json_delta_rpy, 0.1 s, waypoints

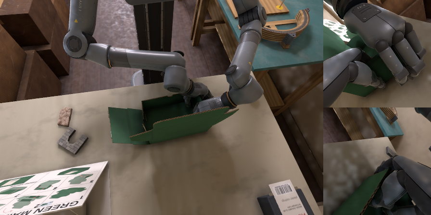R 473 82 826, 21 6 -98, -29 96 0, 51, tips 17 13 123, 27 80 124, 6 81 124, -16 81 121. L 540 87 825, 0 -7 -100, 2 100 -7, 16, tips 17 -31 127, 25 -64 126, 6 -63 128, -14 -61 121. Base. Camera 827 -145 1520, -45 10 -89, 20 98 1

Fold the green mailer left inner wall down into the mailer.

{"right": {"position": {"x": 0.3, "y": 0.2, "z": 0.5}, "rotation": {"roll": -0.3, "pitch": -0.5, "yaw": 0.4}, "grip": 0.48, "thumb": {"thumb_x": 0.0, "thumb_y": 4.5, "thumb_z": 0.0}, "index": {"index_x": 0.0, "index_y": -3.0, "index_z": 0.0}, "middle": {"middle_x": 0.0, "middle_y": -3.0, "middle_z": 0.0}, "ring": {"ring_x": 0.0, "ring_y": -3.5, "ring_z": 0.0}}, "left": {"position": {"x": 0.2, "y": -0.1, "z": -1.9}, "rotation": {"roll": -0.2, "pitch": 0.2, "yaw": 0.4}, "grip": 0.02, "thumb": {"thumb_x": 0.9, "thumb_y": -13.6, "thumb_z": -2.2}, "index": {"index_x": -0.8, "index_y": 4.7, "index_z": -1.8}, "middle": {"middle_x": 0.0, "middle_y": 6.8, "middle_z": -2.7}, "ring": {"ring_x": 0.4, "ring_y": 4.1, "ring_z": -1.6}}, "base": {"forward": 0.5, "left": 0.0, "turn_left": 0.1}}
